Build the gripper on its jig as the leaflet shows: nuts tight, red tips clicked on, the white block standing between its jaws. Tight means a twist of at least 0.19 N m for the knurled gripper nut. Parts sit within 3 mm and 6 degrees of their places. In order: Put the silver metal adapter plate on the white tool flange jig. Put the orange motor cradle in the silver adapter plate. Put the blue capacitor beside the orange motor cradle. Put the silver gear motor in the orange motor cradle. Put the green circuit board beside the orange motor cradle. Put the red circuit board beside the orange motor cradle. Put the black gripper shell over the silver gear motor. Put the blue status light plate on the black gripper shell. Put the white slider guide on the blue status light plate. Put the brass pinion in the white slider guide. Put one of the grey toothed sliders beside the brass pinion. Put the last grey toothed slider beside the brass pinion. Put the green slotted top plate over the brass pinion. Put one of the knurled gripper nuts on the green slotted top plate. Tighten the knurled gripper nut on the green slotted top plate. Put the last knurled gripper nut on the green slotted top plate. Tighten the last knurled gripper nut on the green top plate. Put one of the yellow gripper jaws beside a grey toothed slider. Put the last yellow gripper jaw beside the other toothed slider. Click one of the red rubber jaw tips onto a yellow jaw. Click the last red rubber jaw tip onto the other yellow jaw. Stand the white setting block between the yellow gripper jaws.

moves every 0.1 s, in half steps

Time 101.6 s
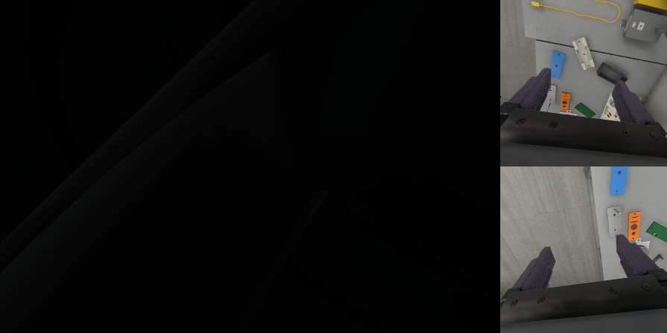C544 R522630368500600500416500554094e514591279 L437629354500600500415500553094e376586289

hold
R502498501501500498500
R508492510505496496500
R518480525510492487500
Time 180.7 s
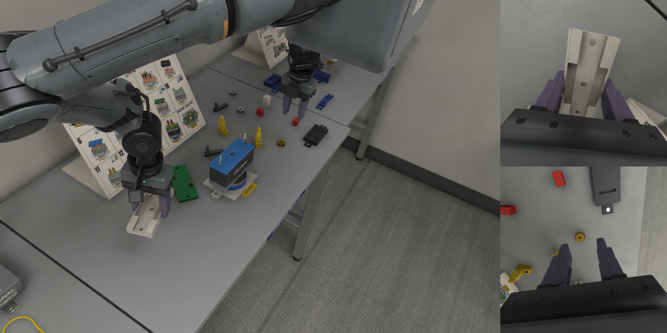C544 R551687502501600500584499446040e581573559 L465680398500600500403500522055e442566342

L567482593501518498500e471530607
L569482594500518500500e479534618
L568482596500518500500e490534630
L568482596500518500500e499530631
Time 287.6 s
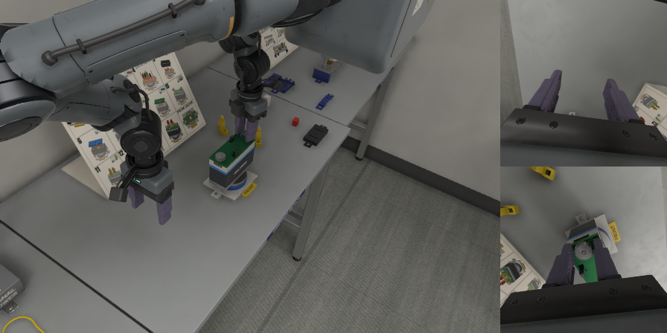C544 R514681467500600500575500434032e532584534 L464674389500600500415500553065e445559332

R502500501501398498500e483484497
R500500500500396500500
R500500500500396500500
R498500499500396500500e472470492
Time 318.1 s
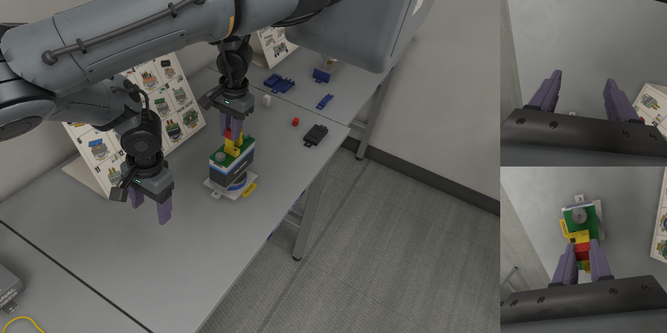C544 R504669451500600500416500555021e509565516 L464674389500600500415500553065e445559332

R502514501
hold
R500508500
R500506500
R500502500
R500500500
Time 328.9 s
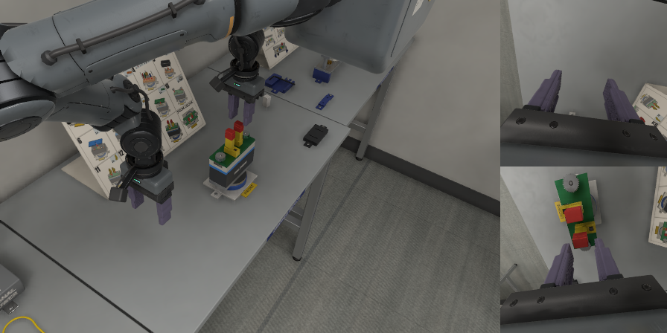C544 R510663463500600500417500556034e516563528 L464674389500600500415500553065e445559332

R517496572500502500500
R523520592500506500500
R526536603500508500500
R528542607498506499500
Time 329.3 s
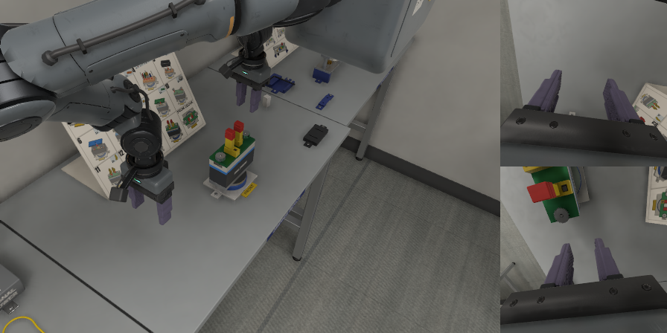C544 R515668483500600500419500559034e530561544 L465674389500600500415500553065e445559332

R526542606500506500500
R526542606500508500500e597504556
R526542606500508500500e601510546
R528542607500506500500e602512537
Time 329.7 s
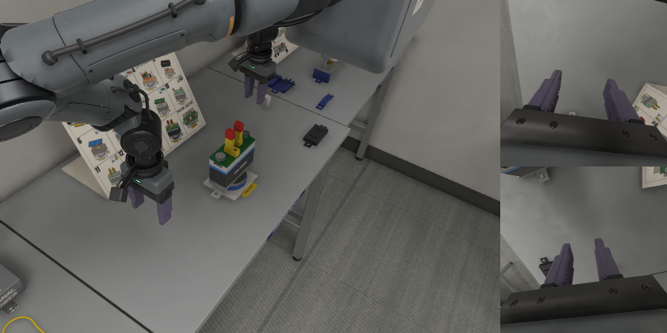C544 R521677507500600500423501563034e551562556 L464674389500600500415500553065e445559332

R528540607500506500500e600512529
R526540606500508500500e582506520
R526542606500508500500e560498513
R525542607502506501500
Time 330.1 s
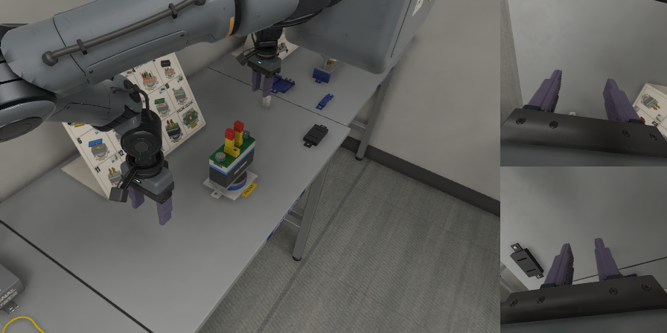C544 R527686531501600500426501567034e569563561 L464674389500600500415500553065e445559332

R524544602502506501500e547510503
R522552589e533524497
R517554564500502500500
R508550533499502502500
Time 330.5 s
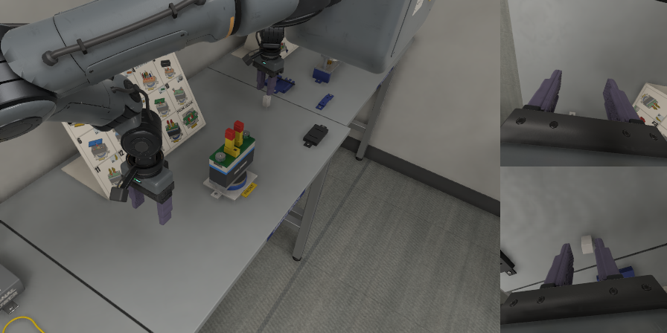C544 R532697548501600500428501569034e575567560 L465674389500600500415500553065e445559332

R503534511
R501516503
hold
hold
hold
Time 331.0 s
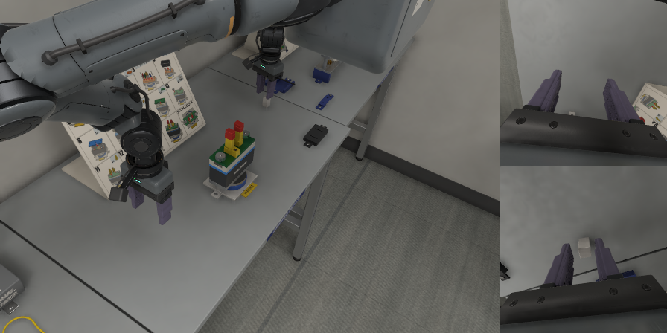C544 R532701549500600499428500570034e574570559 L464674389500600500415500553065e445559332

R501518498
R500536500500498500500
R501538498
R500528500
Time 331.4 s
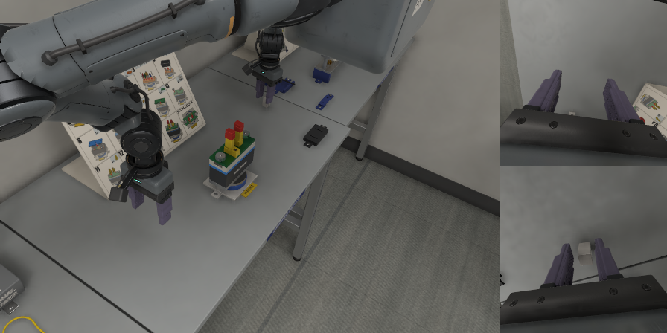C544 R532707548500600499427501569034e572574558 L464674389500600500415500553065e445559332

R500514500
R500504500
hold
hold
R500500500500500500476
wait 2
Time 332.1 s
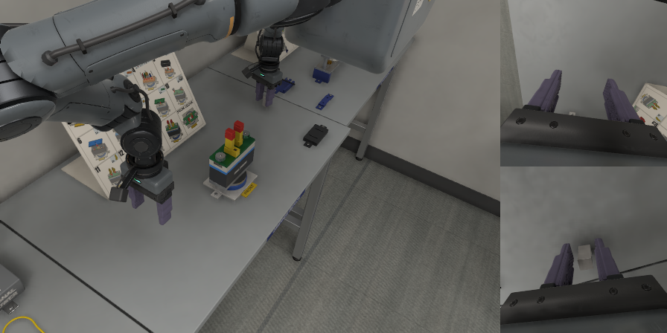C544 R532709548500600499428500569034e571575557 L464674389500600500415500553065e445559332

hold
hold
hold
hold
hold
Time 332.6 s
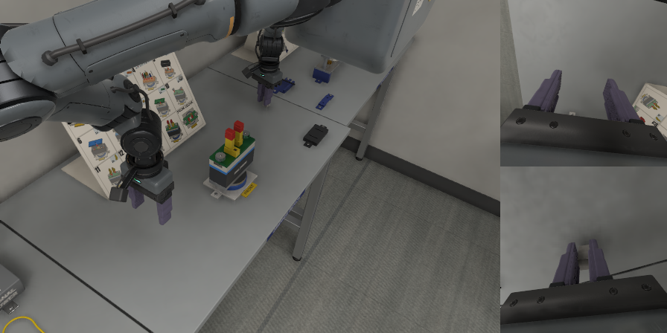C544 R532709548500600499428500569019e571575557 L464674389500600500415500553065e445559332

R500490500
R498474499
R495452492500504500500
R492426479501510498500
